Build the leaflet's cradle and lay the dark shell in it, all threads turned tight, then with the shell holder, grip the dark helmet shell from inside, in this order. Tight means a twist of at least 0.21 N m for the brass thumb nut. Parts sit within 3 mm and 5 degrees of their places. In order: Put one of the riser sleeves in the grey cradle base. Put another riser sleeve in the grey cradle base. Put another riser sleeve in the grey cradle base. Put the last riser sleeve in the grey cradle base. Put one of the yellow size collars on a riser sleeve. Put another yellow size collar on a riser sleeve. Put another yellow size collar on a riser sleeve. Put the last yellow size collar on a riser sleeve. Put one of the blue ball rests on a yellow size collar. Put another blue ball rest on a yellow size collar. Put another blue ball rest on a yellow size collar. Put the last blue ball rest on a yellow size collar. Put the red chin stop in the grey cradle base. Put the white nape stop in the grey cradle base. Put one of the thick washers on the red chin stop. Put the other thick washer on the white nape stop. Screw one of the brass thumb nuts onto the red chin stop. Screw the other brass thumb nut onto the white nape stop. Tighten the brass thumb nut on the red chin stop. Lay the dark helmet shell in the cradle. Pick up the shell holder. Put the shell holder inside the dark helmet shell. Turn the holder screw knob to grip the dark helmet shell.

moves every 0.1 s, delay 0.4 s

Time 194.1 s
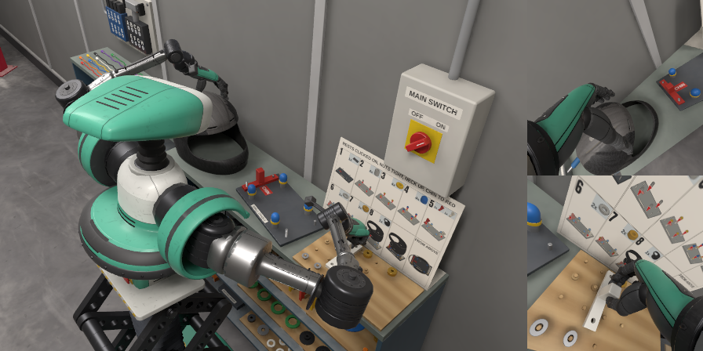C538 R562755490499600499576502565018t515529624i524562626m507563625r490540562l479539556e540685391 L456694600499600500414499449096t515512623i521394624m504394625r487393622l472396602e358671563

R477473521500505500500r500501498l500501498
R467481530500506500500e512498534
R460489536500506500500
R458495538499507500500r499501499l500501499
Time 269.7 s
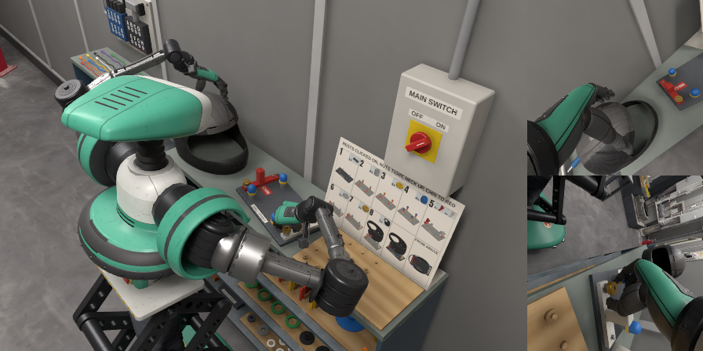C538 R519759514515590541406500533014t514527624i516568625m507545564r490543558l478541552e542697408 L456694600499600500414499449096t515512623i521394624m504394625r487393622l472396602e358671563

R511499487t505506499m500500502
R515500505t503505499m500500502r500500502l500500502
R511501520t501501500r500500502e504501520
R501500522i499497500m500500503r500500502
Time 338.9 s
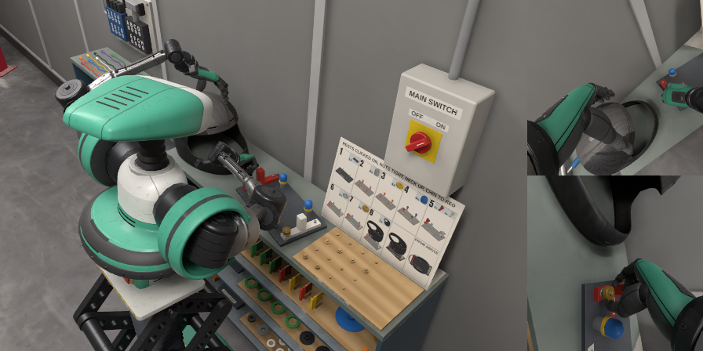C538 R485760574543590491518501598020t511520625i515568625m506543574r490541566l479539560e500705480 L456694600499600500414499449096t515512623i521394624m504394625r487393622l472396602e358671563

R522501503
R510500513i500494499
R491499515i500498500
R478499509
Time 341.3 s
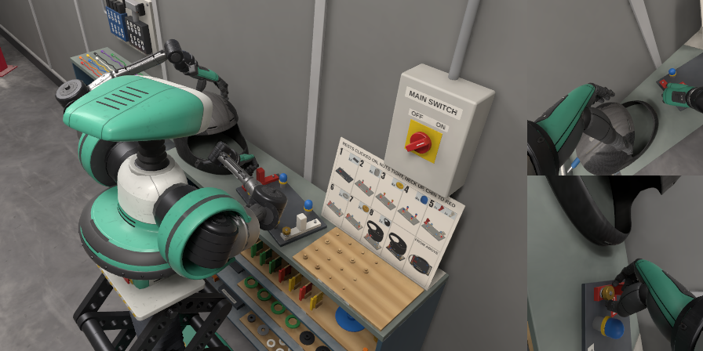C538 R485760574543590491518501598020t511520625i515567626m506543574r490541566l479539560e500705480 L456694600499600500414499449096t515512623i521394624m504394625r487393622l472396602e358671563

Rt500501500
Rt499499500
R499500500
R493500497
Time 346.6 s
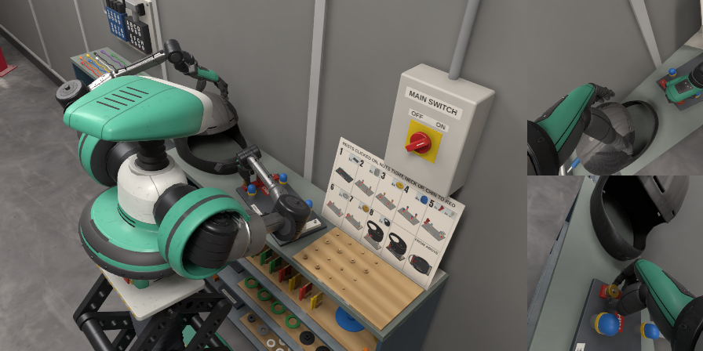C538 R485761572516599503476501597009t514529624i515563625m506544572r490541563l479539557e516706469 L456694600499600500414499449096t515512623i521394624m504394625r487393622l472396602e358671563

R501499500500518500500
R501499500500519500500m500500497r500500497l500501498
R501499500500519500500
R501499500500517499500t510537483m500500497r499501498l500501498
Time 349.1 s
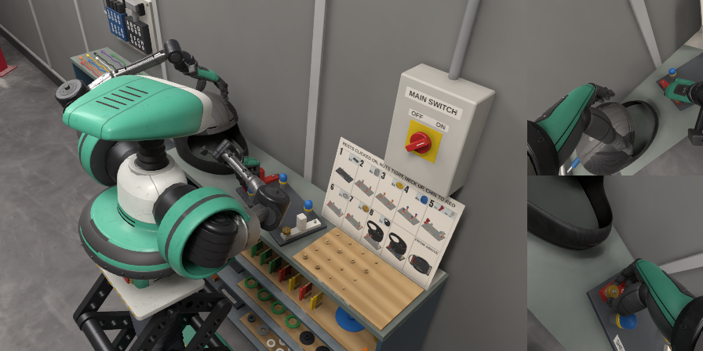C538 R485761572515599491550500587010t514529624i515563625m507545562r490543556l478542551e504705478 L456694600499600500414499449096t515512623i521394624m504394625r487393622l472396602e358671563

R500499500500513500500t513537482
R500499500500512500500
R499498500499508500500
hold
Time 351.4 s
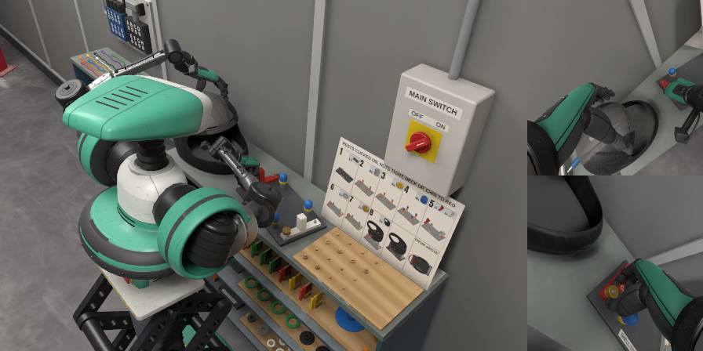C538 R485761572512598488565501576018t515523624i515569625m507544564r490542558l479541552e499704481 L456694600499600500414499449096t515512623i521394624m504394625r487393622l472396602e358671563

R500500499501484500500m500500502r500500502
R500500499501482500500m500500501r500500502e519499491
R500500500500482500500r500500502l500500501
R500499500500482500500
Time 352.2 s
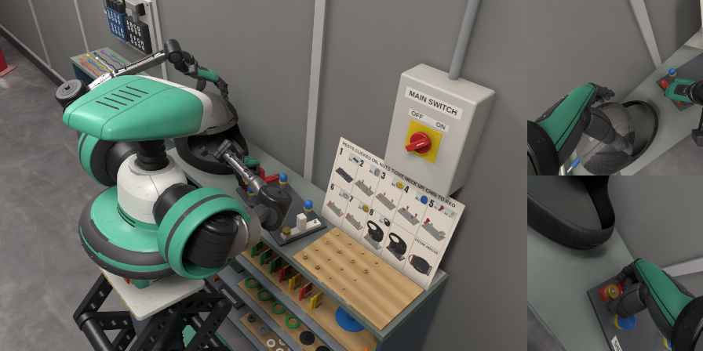C538 R485761572516598492540501592018t515523624i515570625m507543574r490541565l478540559e508704476 L456694600499600500414499449096t515512623i521394624m504394625r487393622l472396602e358671563

R500500500500481501500
R500500499500482501500
R500499499500482500500
R500499500501482500500e509494496
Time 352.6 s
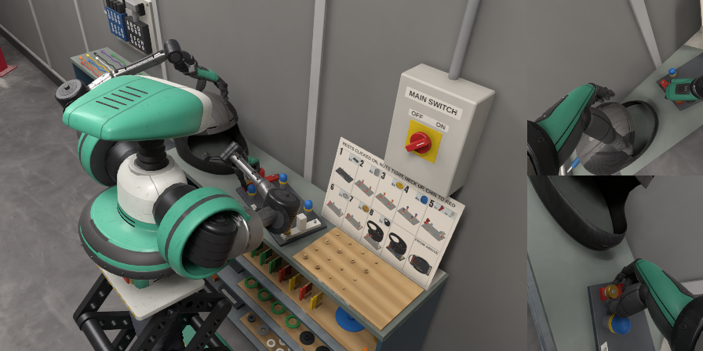C538 R485761572518598497515501599018t515523624i515570625m507543574r490541566l478540559e512704473 L456694600499600500414499449096t515512623i521394624m504394625r487393622l472396602e358671563

R500499500501486501500
R501500500500493501500
hold
hold
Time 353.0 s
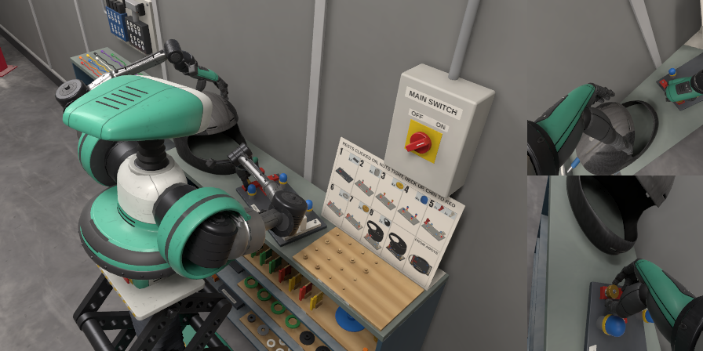C538 R485761572518598501488501599018t515523624i515570625m507543574r490541566l478540559e516703471 L456694600499600500414499449096t515512623i521394624m504394625r487393622l472396602e358671563

hold
hold
hold
R500500499
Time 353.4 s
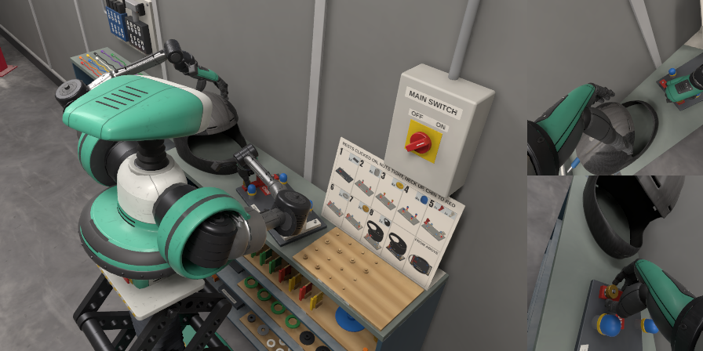C538 R485761572517599503478501598018t515523624i515570625m507543574r490541566l478540559e517702470 L456694600499600500414499449096t515512623i521394624m504394625r487393622l472396602e358671563

R500501499
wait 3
R500500500500499499500t500504500i500495500
hold
Rt500504500i500495500
Rt500504500i500495500
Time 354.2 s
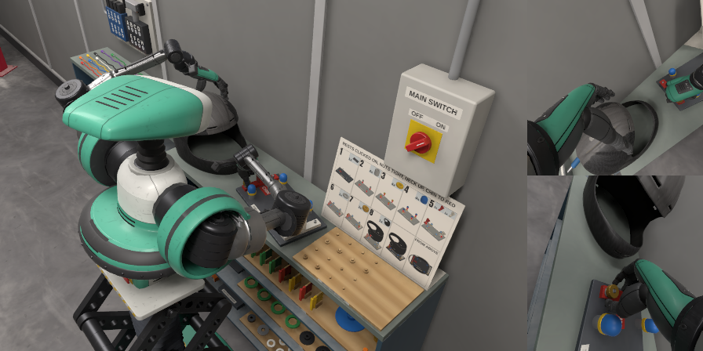C538 R485761572517599503478501598018t515523624i515570625m507543574r490541566l478540559e517703470 L456694600499600500414499449096t515512623i521394624m504394625r487393622l472396602e358671563

Rt500505499i500494498
R500499500500501500500t502519494i503480493m500500498r500500498l501500498
R500499500500508500500t503532487i506469485m500500497r500500497
R500499500500516500500t504535485i507466483m500500497l501500497
R500499500500520500500t505536484i507465482m500500497r500500497
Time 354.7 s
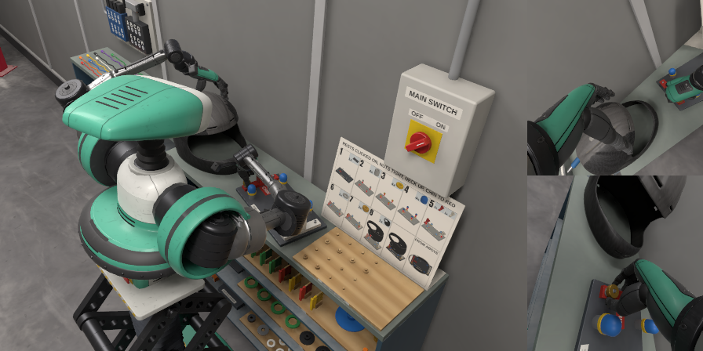C538 R485761572518598503478501597012t515527624i515565626m507543574r490541566l478540559e517703470 L456694600499600500414499449096t515512623i521394624m504394625r487393622l472396602e358671563

R500499500500520500500i507466483m500500497r500500497l500500498
R501499500500513499500m500500497l500500498
Rt510536484m500500497r500500497l500500498
hold
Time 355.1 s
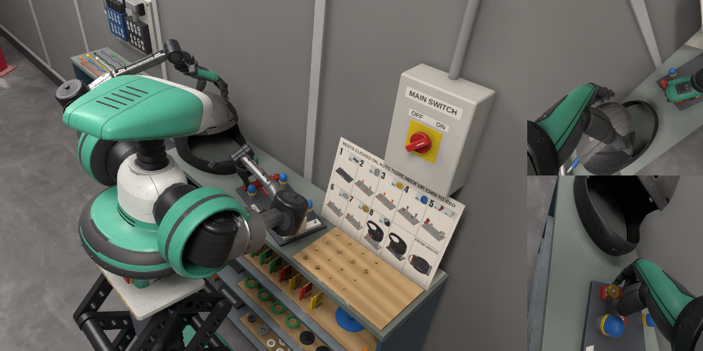C538 R485761572517598500496501600009t512529624i516563625m507543570r490540562l479540556e515704472 L456694600499600500414499449096t515512623i521394624m504394625r487393622l472396602e358671563

Rt512536483m500500497r500501497l500501498
R502499499500501500500
R502499499500506500500
R502499499500512500500t513536484m500501498r499501499l500501498
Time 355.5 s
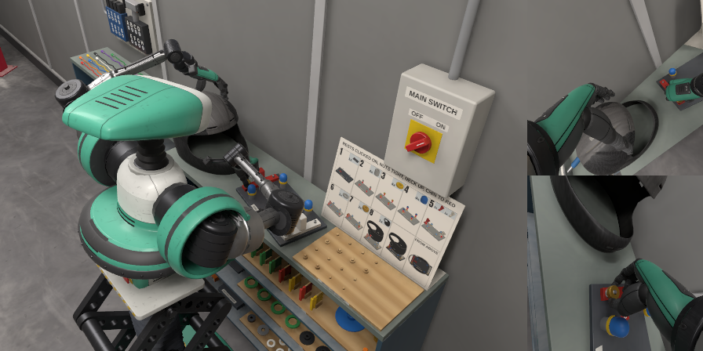C538 R485761572518598498507501600009t510529624i516562625m507544567r490540559l479540554e513704473 L456694600499600500414499449096t515512623i521394624m504394625r487393622l472396602e358671563

R501499499499515500500
R497498500500514500500i506469485
R495499501500508500500t508534484r500501499
R495499501500503500500
hold
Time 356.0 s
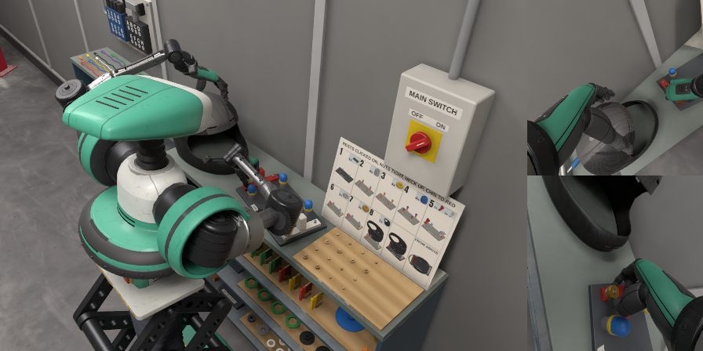C538 R486761572518598496518500598007t514530623i516561624m507544564r490542557l478541551e511705474 L456694600499600500414499449096t515512623i521394624m504394625r487393622l472396602e358671563

hold
Rt508526490i504476490
Rt503509498i501491498
Rt500499500i500501500
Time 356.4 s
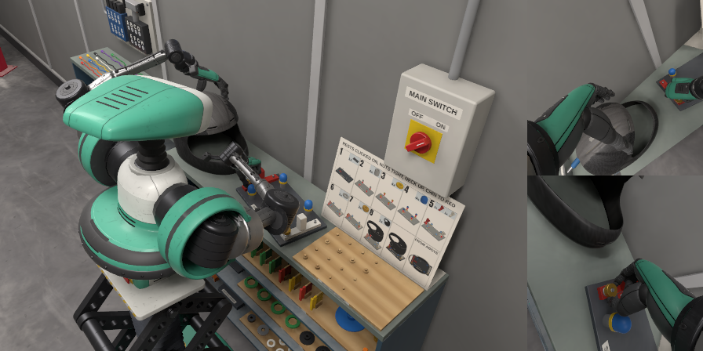C538 R487761572518598494529500596007t513531623i516561625m507545563r490543556l478542551e510705475 L456694600499600500414499449096t515512623i521394624m504394625r487393622l472396602e358671563

Rt500499500
Rt501499500i500501500
R497499500t502499500i501501500
Rt502496500i500505500m500500502r500499502l500499501
Rt503496500i500506500m500499506r500497503
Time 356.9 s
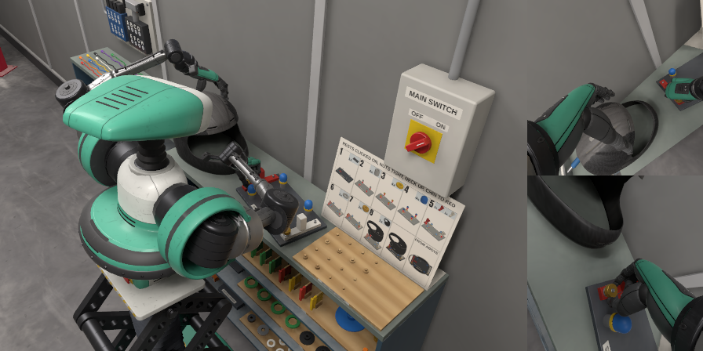C538 R486761572518598494529500596010t512528624i515563625m507545563r490543556l478542551e509705475 L456694600499600500414499449096t515512623i521394624m504394625r487393622l472396602e358671563

Rt503496500i499506500m500498507r500498506l500499504
Rt502499500i500502500m499499507
R500500500500499500500m499500505r500500503l501499506
R500500500500495500500t500501500i500499500r500500502
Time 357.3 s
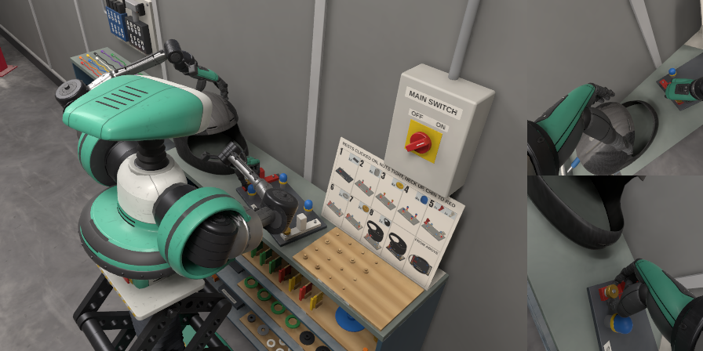C538 R485761572517598494528500596016t513525624i516567625m507544564r490542557l478541551e509705475 L456694600499600500414499449096t515512623i521394624m504394625r487393622l472396602e358671563

R500500499500490500500r500500502l501499504
R500499499500487500500m500501501r500500502l500500502e511496495
R501499500500487500500r500500502
R500499500500492500500r500500502
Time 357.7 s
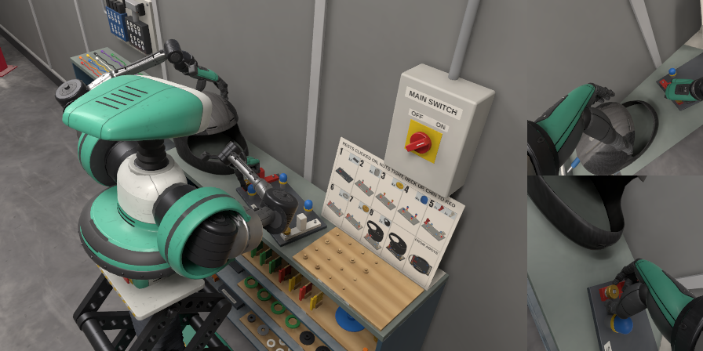C538 R485761572517598495527501596019t515523624i516570625m506543572r490540562l478540557e510705475 L456694600499600500414499449096t515512623i521394624m504394625r487393622l472396602e358671563

Rm500500501
hold
hold
R500500500500500501500t500504500i500496500
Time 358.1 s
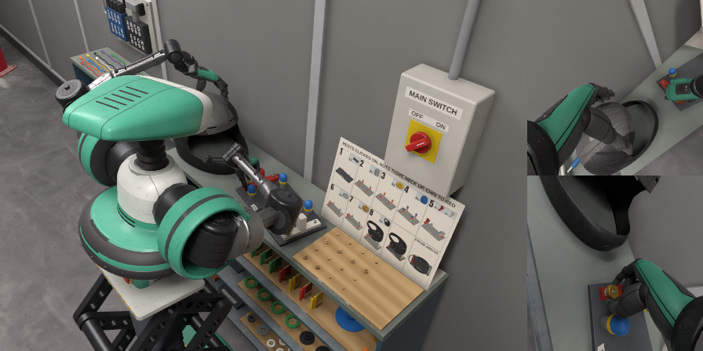C538 R485761572518598498510501600018t515523624i515570625m506544574r490540565l478539559e513704473 L456694600499600500414499449096t515512623i521394624m504394625r487393622l472396602e358671563

hold
Ri500496500
Rt500498500i500496500
Ri500496500
R500500500500501500500t500500501i499500500
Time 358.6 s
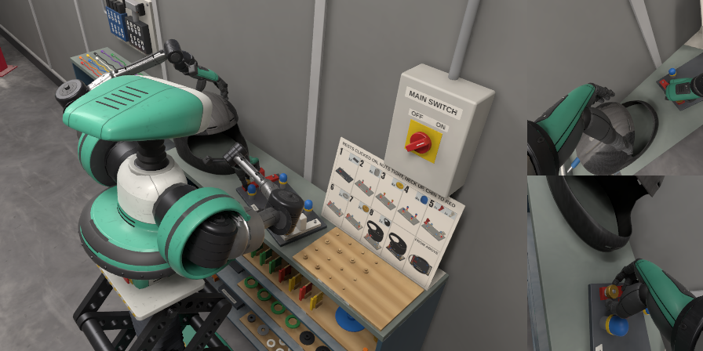C538 R485761572517598498509501600016t515525624i516568625m506543574r490540566l478539559e513704473 L456694600499600500414499449096t515512623i521394624m504394625r487393622l472396602e358671563

R500500500500508500500t501514497i501488496m500500498r500500499l501500499
R500500500500516500500t503527492i504476490m500500497r500500497l501500497
R500500500500520500500t503527491i504475490m500500497
R500499500500519500500m500500497r500500497
R499499500500513500500t506529489i505474489m500500497r500500497l500500498
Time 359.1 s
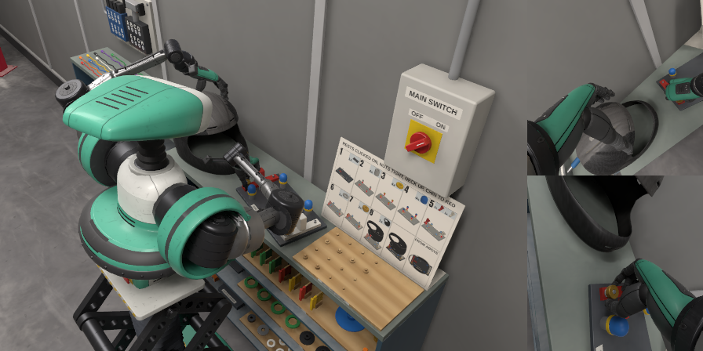C538 R485761572517598497513501599013t515526624i515565625m506544574r490540566l479539559e512704473 L456694600499600500414499449096t515512623i521394624m504394625r487393622l472396602e358671563

Rt508532487i506471487m500500497l500500498
Rt509535485i506468485m500500497r500500497l500501498
Rt510535485m500500497r500501497l501501498
R499499500500501500500m500500497l500501498
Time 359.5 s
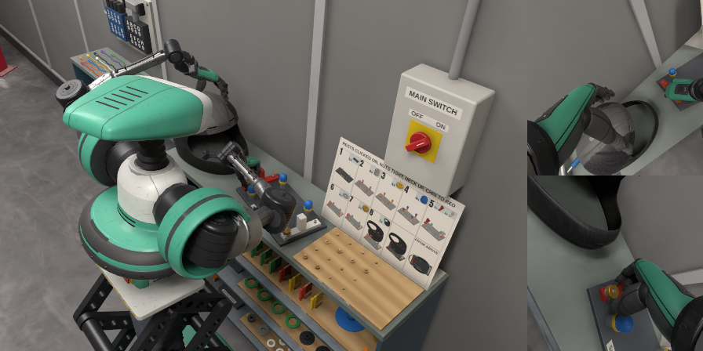C538 R485761572516598493537501593010t511528624i515562624m506544570r490540562l479539556e507705476 L456694600499600500414499449096t515512623i521394624m504394625r487393622l472396602e358671563

R498499500500505500500t511534485m500500497r500501498l500501498
R498499500500511500500
R497499500500514501500t512534485m500501498r500501498l500501498
R497499500500514501500
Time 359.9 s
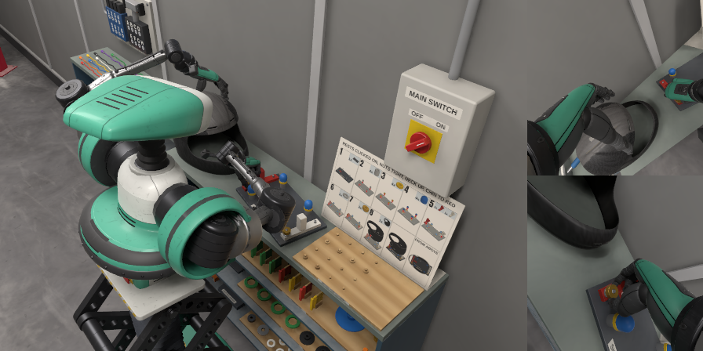C538 R486761572516598493539500592008t510529623i517561624m506544566r490540559l479541553e507705476 L456694600499600500414499449096t515512623i521394624m504394625r487393622l472396602e358671563

R497499500499509500500
Rt515534485m500500499r499502499
hold
hold
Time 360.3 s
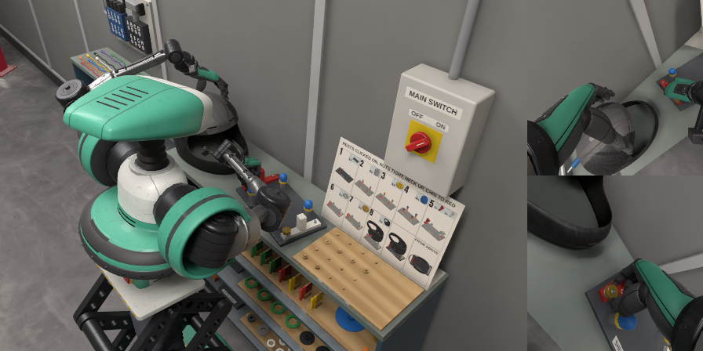C538 R486761572514599491554500584007t509530623i517560624m506545563r490541556l478542551e503706478 L456694600499600500414499449096t515512623i521394624m504394625r487393622l472396602e358671563

R496499500500506501500t517533485
R496499500500511501500
R496499500500509500500
Rt518533485i505470485
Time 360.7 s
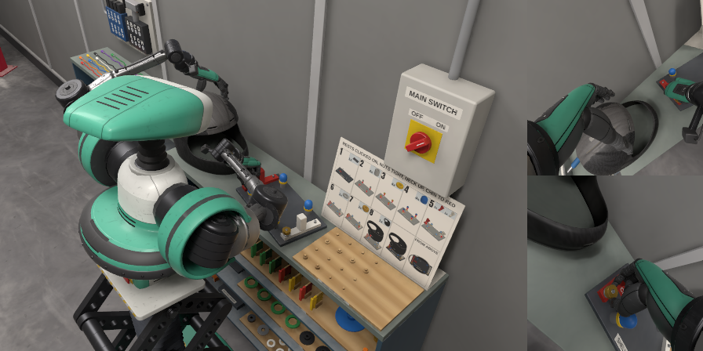C538 R486761572514598490556500583007t509531623i517561624m506545563r490543556l478542551e502705479 L456694600499600500414499449096t515512623i521394624m504394625r487393622l472396602e358671563

Rt509534485i506468483
hold
Rt506522491i505478489
Rt506501500i501494498
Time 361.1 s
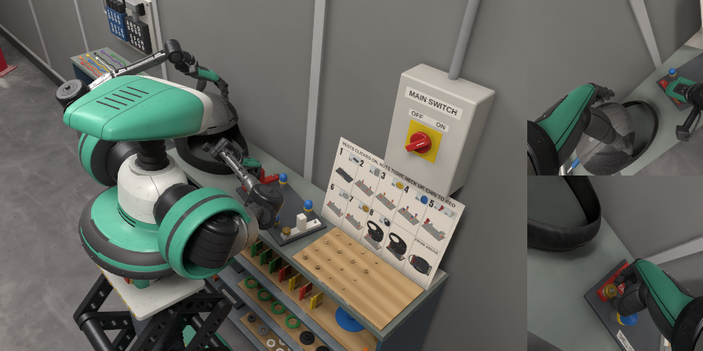C538 R488762571514598488565500576001t512535622i516557624m506545562r490543556l478542551e500705480 L456694600499600500414499449096t515512623i521394624m504394625r487393622l472396602e358671563

R489497502t501482506i499504501
Rt502482506
Rt503483505i500504500
Rt505485505i500503500
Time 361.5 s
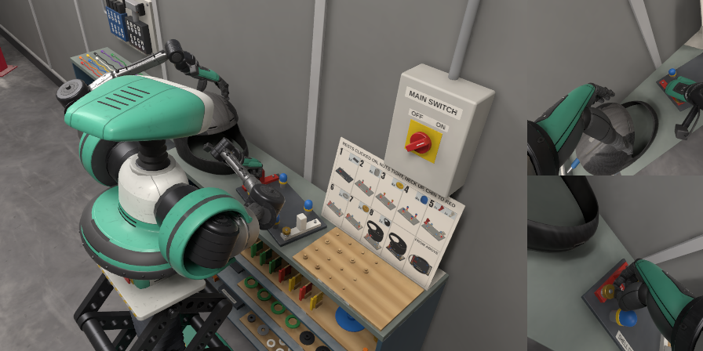C538 R488762572514598488566500575000t510552616i517554623m507544562r490543556l478542551e500705480 L457694600499600500414499449096t515512623i521394624m504394625r487393622l472396602e358671563

Rt506479505i499507500m500500502r500499501l500499501
Rt508474507i499510501r500499502
Rt513469508i498512502m500499507r500498506l501498505
Rt516465509i499514502m500499505r500499504l501499503
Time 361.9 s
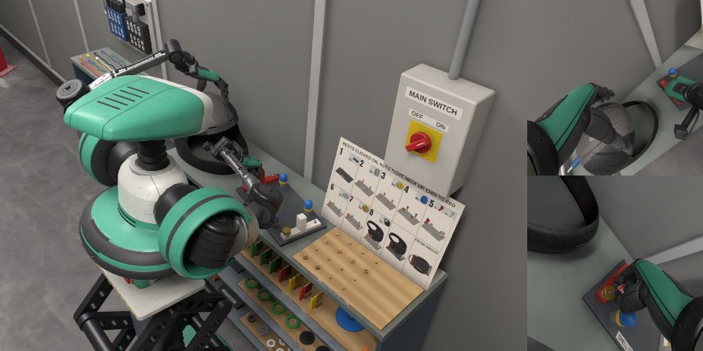C538 R488761572513598488565500576000t505546617i516559624m506545563r490543556l478542551e499705480 L456694600499600500414499449096t515512623i521394624m504394625r487393622l472396602e358671563

Rt518461508i498514501m500500509l501499506
Rt521456507i498512500m499501509r500498503
Rt524453506i498511500m499503508r500498503l500499504
Rt526451506i498512501m499504508r500499503l500500502
Rt527449505i497512501m500505508r500500502
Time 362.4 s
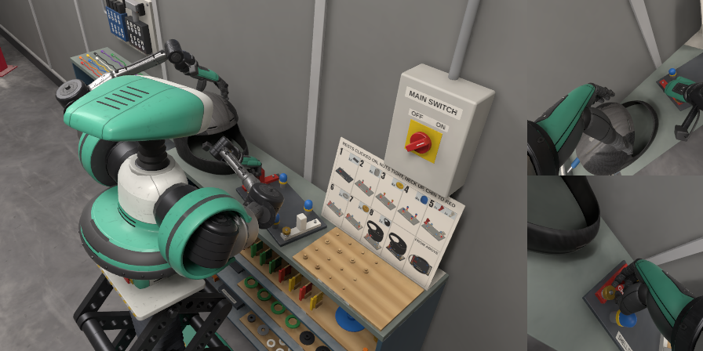C538 R487761572514598489564499577000t504545617i516567625m507542567r490541561l479540555e499705480 L456694600499600500414499449096t515512623i521394624m504394625r487393622l472396602e358671563

Rt527448505i497512501
Rt527448504i496512500m500506508r500501502
Rm500507508
Ri496511500m500508508
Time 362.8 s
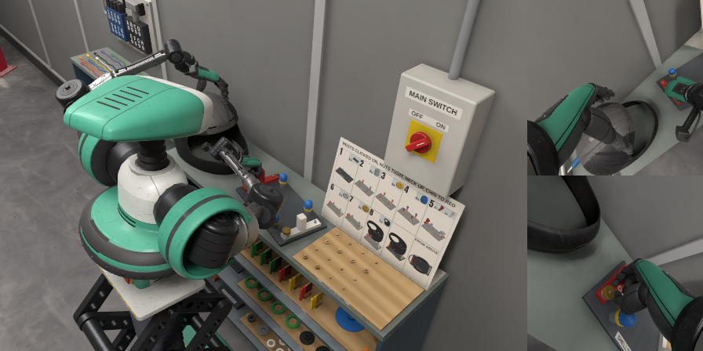C538 R487760572515598489564499577000t505545618i517568625m506540571r490539564l478539559e500705480 L456694600499600500414499449096t515512623i521394624m504394625r487393622l472396602e358671563

Rt526448504r500502502
Ri496511500m500509508
Rt525448504m499509508r500502503
Ri496510499m499510508
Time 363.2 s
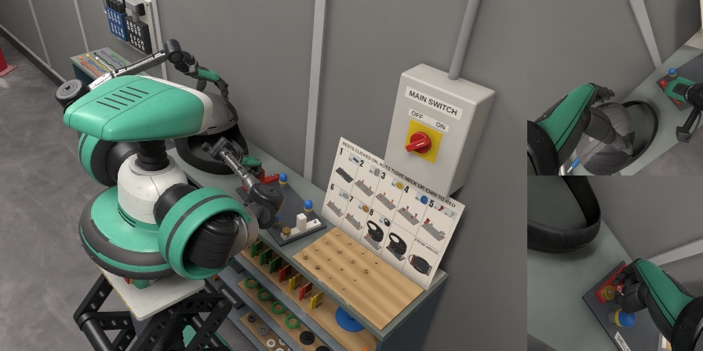C538 R487760572516598489563498577000t505545618i516570626m506540572r490539565l478539560e500705480 L456694600499600500414499449096t515512623i521394624m504394625r487393622l472396602e358671563

Rt525447504
Rt524447504m499510509r499501502
Ri496509500m499509508
Rm499509509
Rt522447504
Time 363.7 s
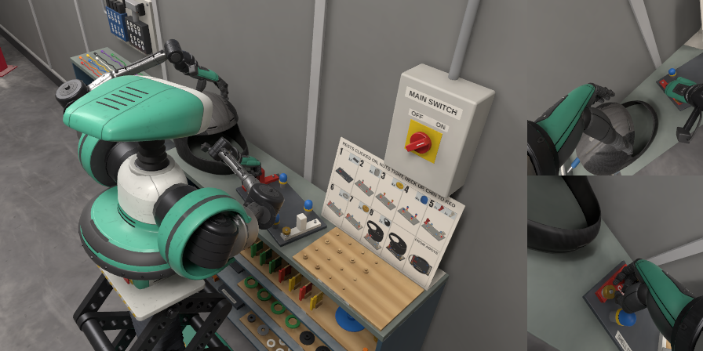C538 R487760572516598489564498577000t504546618i515571625m506542572r491540566l479539560e500705480 L456694600499600500414499449096t515512623i521394624m504394625r487393622l472396602e358671563

Rt522447505i496508500m500509509
Rt521447505m500510509
Rt521446505i497507500
Rt520446505m499510510
Ri498505500m499511510r499501501
Rt519446505r499501500
Ri498504500
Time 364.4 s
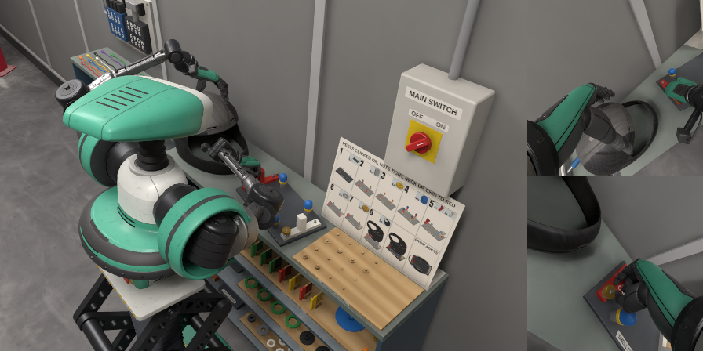C538 R487760572516598490564498577000t503546618i514573626m507542573r490540567l479539560e500705480 L456694600499600500414499449096t515512623i521394624m504394625r487393622l472396602e358671563

Rt519446505i499503500
Rt518446505
Ri499502500r500500501
Rt517445505i499501500m498511510
Ri500501500r501500501
Rt516445505i500501500
Rt509491500i501497500m499509507r500500499
Rt500522501i501496500r500500499
Rt498527501m500504503
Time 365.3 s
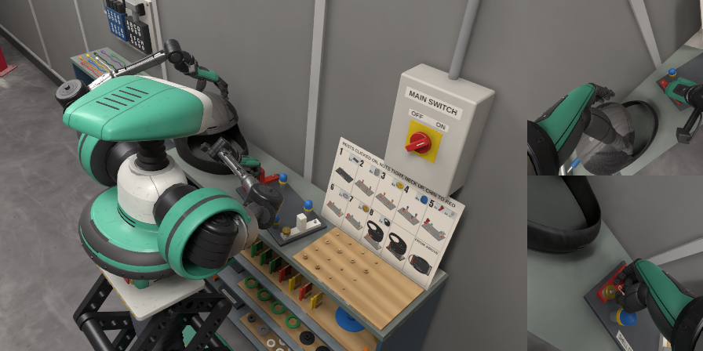C538 R485760572514598490564499577030t510515625i514574626m506546577r490540567l478539560e499705480 L456694600499600500414499449096t515512623i521394624m504394625r487393622l472396602e358671563

Rt497519499m500501501
Ri500500499m500494496
Rm500494495
Ri500502500m500494495
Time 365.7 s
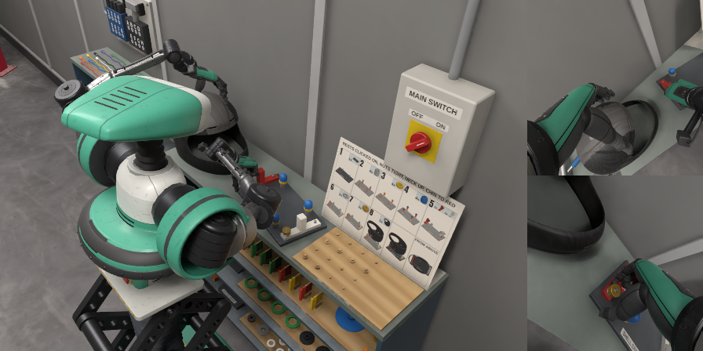C538 R484761572514598489564500577031t517515625i517569626m504553582r490540566l478539560e498705481 L455694600499600500414499449096t515512623i521394624m504394625r487393622l472396602e358671563

R505501499500500501500m500496496e504497500
R503500500500493501500m500497497
R501500500500485500500i500501500m500498497
R500500499500481500500
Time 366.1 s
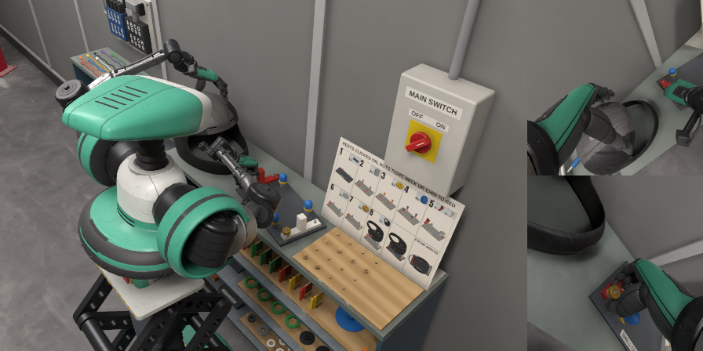C538 R485761572514598489564500577018t515524624i517568625m504546577r490540566l478539560e499705481 L456694600499600500414499449096t515512623i521394624m504394625r487393622l472396602e358671563

R499500499500480500500m500500499
R500499500500480501500i499500500
R500499500500480501500m500500501
R500500500500480500500
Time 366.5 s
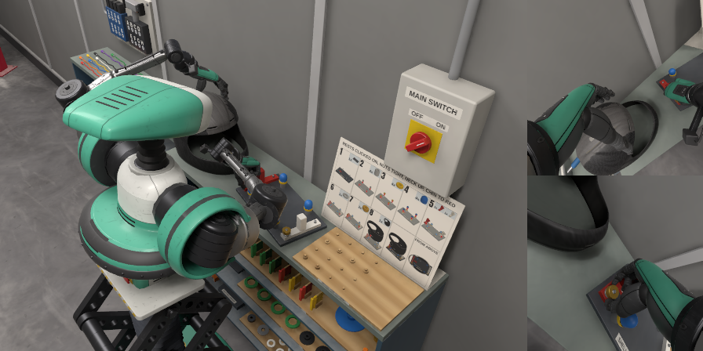C538 R485761572515598491550500587018t515524624i517570625m505543574r490540566l479539560e504705478 L456694600499600500414499449096t515512623i521394624m504394625r487393622l472396602e358671563

R500500500500480500500
R500500500500481500500e514495493
R500499499500481501500i499499500m501500500
R501500499500480501500
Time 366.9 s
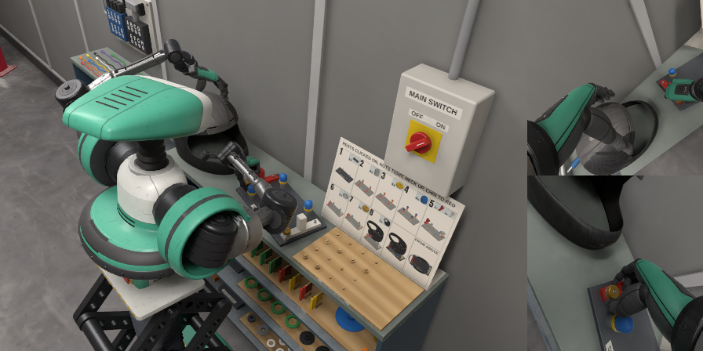C538 R485761572517598495523500597018t515524624i517570625m505543574r490540566l479539560e510705474 L456694600499600500414499449096t515512623i521394624m504394625r487393622l472396602e358671563

R500499500500482500500i499499500
R500500499500489500500i499500500
Ri499500500
R500500500500499501500
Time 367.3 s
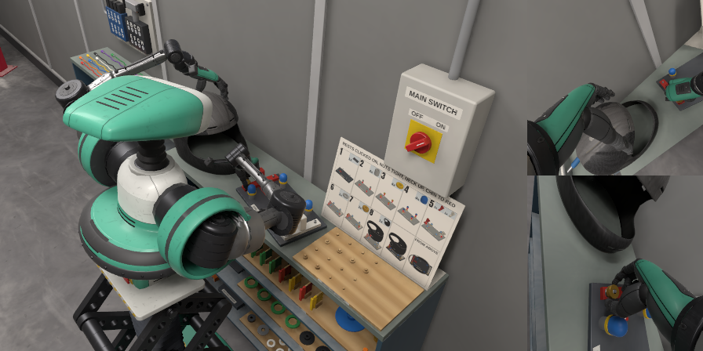C538 R485761572517598500495501600018t515524624i516570626m505543574r490540566l479539560e515704472 L456694600499600500414499449096t515512623i521394624m504394625r487393622l472396602e358671563

hold
hold
hold
R500500499t500504500i500495500
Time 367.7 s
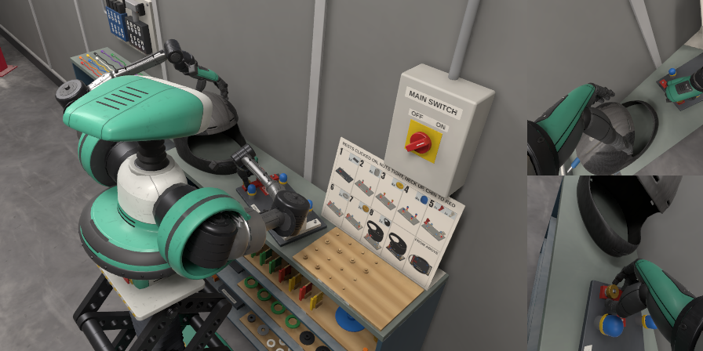C538 R485761572517598502485501599018t515524624i515570626m506543574r490540566l479539560e517703471 L456694600499600500414499449096t515512623i521394624m504394625r487393622l472396602e358671563

R499500499500500499500
R500500499t500504500i500494500
Rt500499500i500494500
Rt500499500i500494500
R500499500500502500500t501513497i502487496m501500499r500500499l500500499
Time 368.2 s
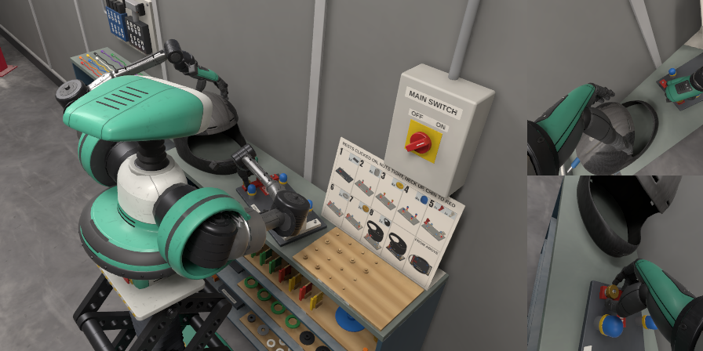C538 R485761572517598502485501599014t515526624i515567626m506543574r490540566l479539560e517703471 L456694600499600500414499449096t515512623i521394624m504394625r487393622l472396602e358671563

R500500499500509500500t502527491i504474489m501500497r500500497l500500497
R500500499500516500500t504537484i507465481l501500497
R500499500500520500500m500500497r500500497
R501499500500519500500t507536484i508464481m500500497r500500497l501501498
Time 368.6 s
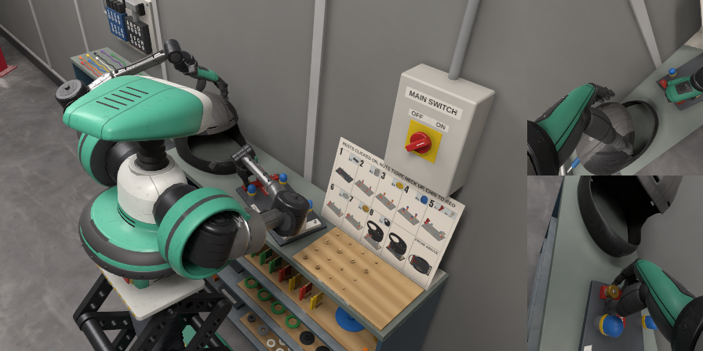C538 R485761572518598502485501599012t515527624i515564626m506543574r490540566l478539559e516703471 L456694600499600500414499449096t515512623i521394624m504394625r487393622l472396602e358671563

R501499499500513500500i507465482m500500497l501500498
Rt511537484m500500497r500500497l500500498
Rm500500497r500500497l500500498
R502498499
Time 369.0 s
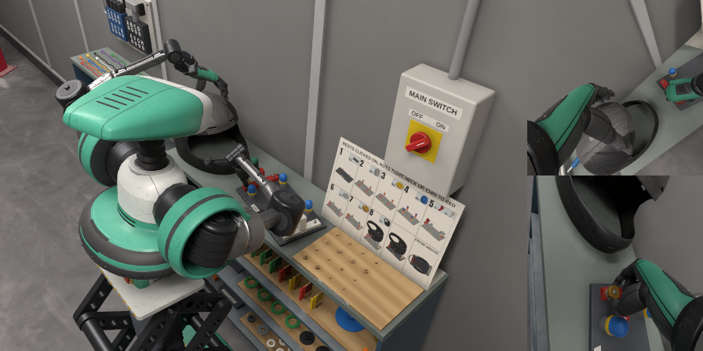C538 R485761572517598498510501600009t510529624i516562625m507543570r490540562l479540556e513705473 L456694600499600500414499449096t515512623i521394624m504394625r487393622l472396602e358671563

R502497499500501499500t513536484m500500497r500501498l500501498
R502497499500506499500
R502497500500512500500
R502497499501515500500t513535484m500501498r499501498l500501499e492498507
R502498499501515500500
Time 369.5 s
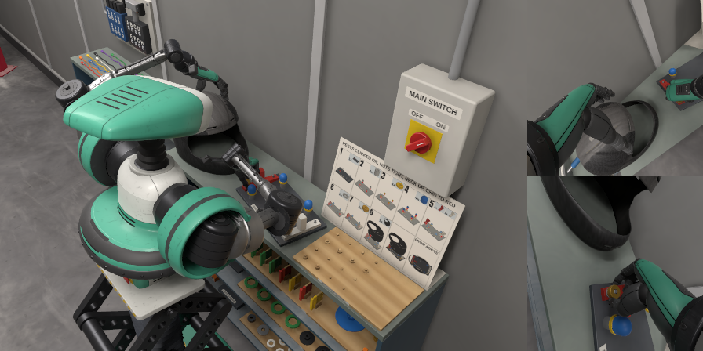C538 R485762572517598497514501599008t510530623i517563625m507543566r490540559l479540553e512705473 L456694600499600500414499449096t515512623i521394624m504394625r487393622l472396602e358671563

R502498499500510499500t516536484l500501499
Rt518536483m500501499r500502499
hold
Rt520536483
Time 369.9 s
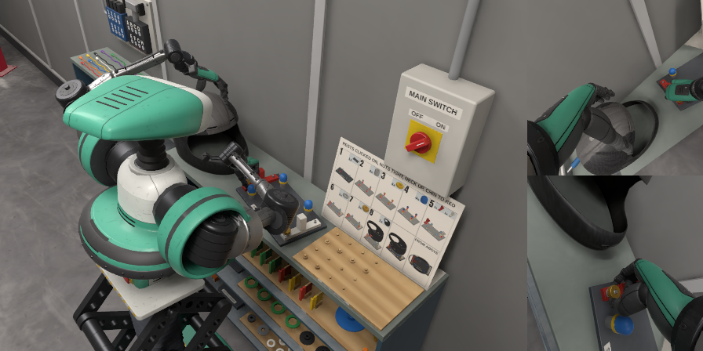C538 R485761572516598494529501596008t508530623i517563625m507544564r490541557l478541552e509705475 L456694601499600500414499449096t515512623i521394624m504394625r487393622l472396602e358671563

R503498498500503500500
R503498498500508500500
R503498499500513499500t521537483
R503498499499516499500
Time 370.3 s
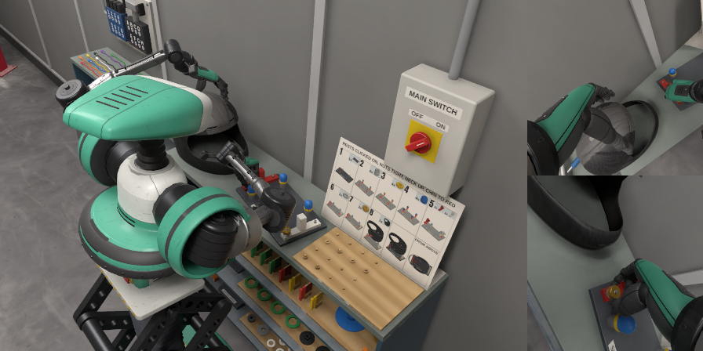C538 R484761572516598493533501594009t507530623i518562625m507545562r490543556l478542551e508705476 L456694601499600500414499449096t515512623i521394624m504394625r487393622l472396602e358671563

R498499499500514500500t519537482i505467483
R495499501500509500500t515536482i506469484
Rt504532485i506473485
hold
